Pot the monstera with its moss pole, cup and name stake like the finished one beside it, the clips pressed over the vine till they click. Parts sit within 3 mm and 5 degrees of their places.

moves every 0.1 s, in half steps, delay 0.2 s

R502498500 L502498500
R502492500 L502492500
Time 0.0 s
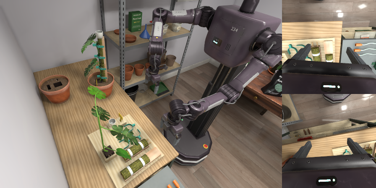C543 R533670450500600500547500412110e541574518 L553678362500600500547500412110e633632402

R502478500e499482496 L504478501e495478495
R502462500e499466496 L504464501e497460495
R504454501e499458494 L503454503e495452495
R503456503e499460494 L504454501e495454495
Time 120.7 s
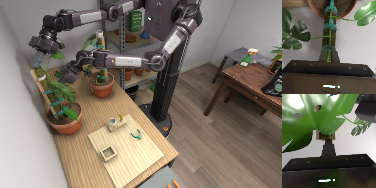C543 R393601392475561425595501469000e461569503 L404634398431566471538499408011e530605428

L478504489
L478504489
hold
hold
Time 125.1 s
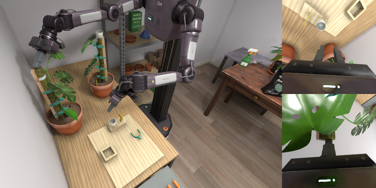C543 R393601392476562425595500469000e461569503 L473669393458591495468480408029e573616420

L575562473495526476500
L573560473497526477500
L571560474496526479500
L573560475497526477500
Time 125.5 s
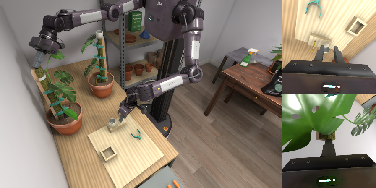C543 R393601392476562425595500469000e461569503 L493685386476597499443485419029e579612415

L571556476497526477500
L564550477496524479500
L550542484497520483500
L537530491499514487500
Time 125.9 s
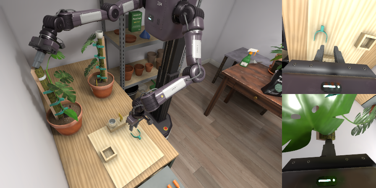C543 R393601392476562425595500469000e461569503 L508696381490600500428493431029e580610413

L517514496500506492500
L502504498
L498500500500500500500
hold
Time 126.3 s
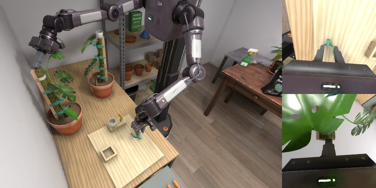C543 R393601392476562425595500469000e461569503 L517703379500600500420500439029e579609412

L498502502
L497520503500502500500
L499536504
L499540504500502500500
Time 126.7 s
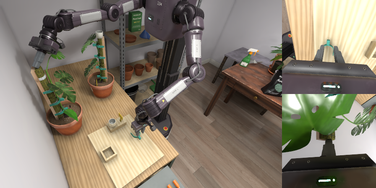C543 R393601392476562425595500469000e461569503 L517703379500600500420500439029e579609412

L497538503
L498534502
L498530502
L498518502
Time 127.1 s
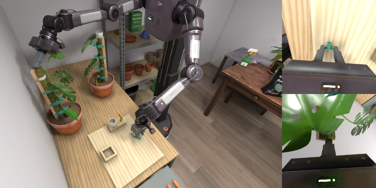C543 R393601392476562425595500469000e461569503 L517711379500600500419500441029e577610413

hold
hold
hold
hold
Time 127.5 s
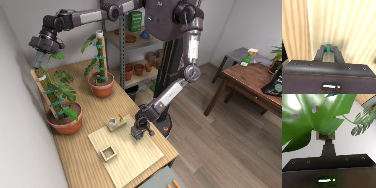C543 R393601392476562425595500469000e461569503 L517715380500600500419500441029e575611414

hold
hold
L498500502
hold
hold
L500500502500500500471
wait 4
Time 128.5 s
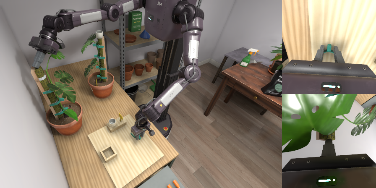C543 R393601392476562425595500469000e461569503 L517715380499600500420500441029e575611414

hold
hold
hold
hold
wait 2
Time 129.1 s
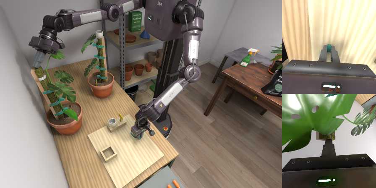C543 R393601392476562425595500469000e461569503 L517715380500600500420500441011e575611414

hold
L499494504500490500500
L501490506500480500500
L502490509500472498500
L502490511500466498500
L501496513500464500500
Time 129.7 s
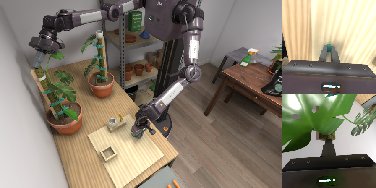C543 R393601392476562425595500469000e461569503 L517714380499600500424500435011e577612414

L499500512500462500500
L497500514500462500500
L497500514500464500500
L499500514500464498500
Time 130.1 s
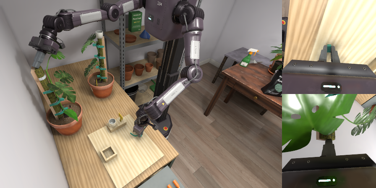C543 R393601392476562425595500469000e461569503 L518713383500600500445500416011e579613417

L497500512500464500500
L499502512500464500500
L499500512500464500500
L499500512500464500500
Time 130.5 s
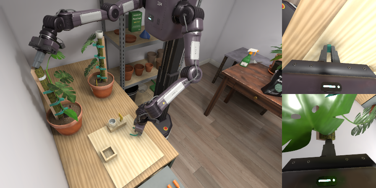C543 R393601392476562425595500469000e461569503 L518713386500600500471500404011e580616420

L497500514500464500500
L497500514500464498500
L497500512500464498500
L497500512500464500500
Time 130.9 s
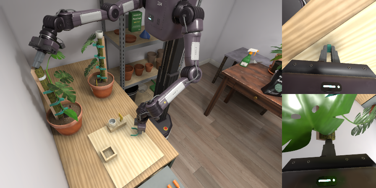C543 R393601392476562425595500469000e461569503 L518713389500600500503500400011e582619425

L499500512500464500500
L499500514500464500500
L499502514500464500500
L495506513500464500500
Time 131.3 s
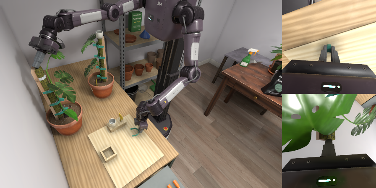C543 R393601392476562425595500469000e461569503 L518713391500600500531500405011e583621430

L496512511500466500500
L496512509500474500500
L497510505498482500500
L497506503498490500500
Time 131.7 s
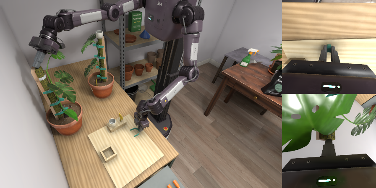C543 R393601392476562425595500469000e461569503 L518714394500600500553500415011e583623433

hold
hold
L498500502502500498517
hold
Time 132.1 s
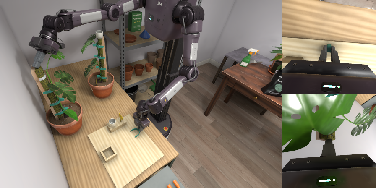C543 R393601392476562425595500469000e461569503 L518715395500600499560500420011e583624435

L498502500500500500500
L498502500
hold
hold
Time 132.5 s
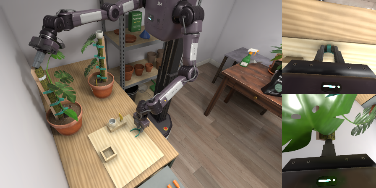C543 R393601392476562425595500469000e461569503 L518716395500600500560500420028e582624435

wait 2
L498498500495500505500
L498494500488500516500
L500492500483500523500
L500492502480500526500
